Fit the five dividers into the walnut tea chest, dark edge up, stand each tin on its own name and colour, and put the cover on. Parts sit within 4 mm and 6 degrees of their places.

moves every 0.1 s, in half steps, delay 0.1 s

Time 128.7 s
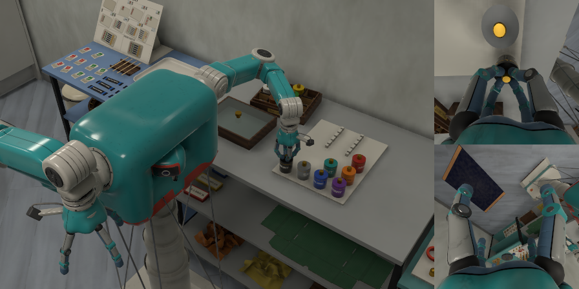C540 R436699412499600500560500580126t500427623i572500623m500572623r428500623e381665455 L556805595500600500510500401014t500514624i514500623m500486624r487500624e536750664

L499498502t500490496i487500494m500512494r510500494
L499484502t500486494i480500490m500519490r516500490
L500466500t500489495i484500492m500516492r513500492
L498444499r512500493
L499428504
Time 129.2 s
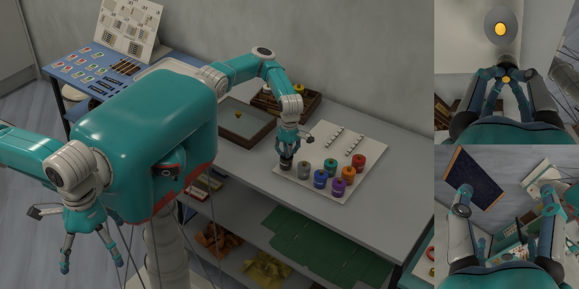C540 R436699412499600500560500580126t500427623i572500623m500572623r428500623e381665455 L556799595499600500510500401011t500512623i513500623m500488623r489500622e537747664

L507422522t500489494i484500491m500516491r513500493
L515426545t500488493i482500489m500518489r515500491
L525446571t500486492i480500488m500520488r516500490e448480540
L532470591i479500488r517500490e433490545
L537486603e430500540
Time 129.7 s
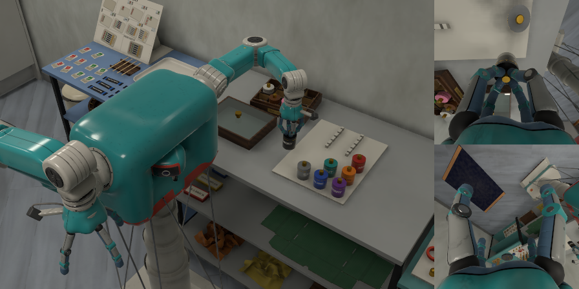C540 R436699412499600500560500580126t500427623i572500623m500572623r428500623e381665455 L560784606499600500510500401010t500511623i513500623m500488623r489500622e531740670

L537492605e433496534
L537496605502502499500e444490527
L539496605e454496519
L539498603501500498500e462508513
L537498603e468506510
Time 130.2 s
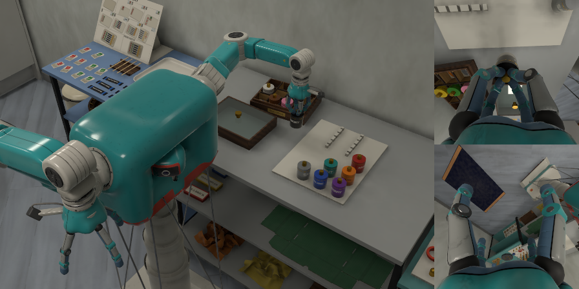C540 R436699412499600500560500580126t500427623i572500623m500572623r428500623e381665455 L570783637500600500510500400010t500511623i513500623m500488623r489500622e512740678

L537498603
L537498603502500499500
L537498603
L537498603501500498500
L537498603
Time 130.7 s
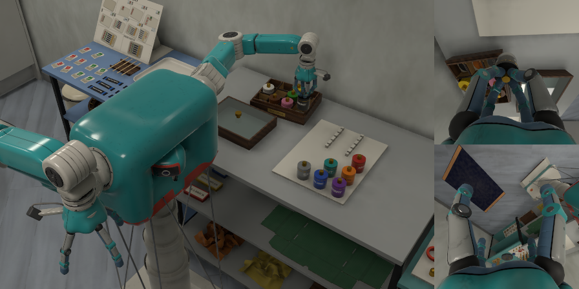C540 R436699412499600500560500580126t500427623i572500623m500572623r428500623e381665455 L580783665500600500510500400010t500511623i513500623m500488623r489500622e510739679

L538500601t500486492i479499487m499520488r516499491
L537502598
L535504596501500498500
L533508587
L528516573i479499487m499520488r516499491
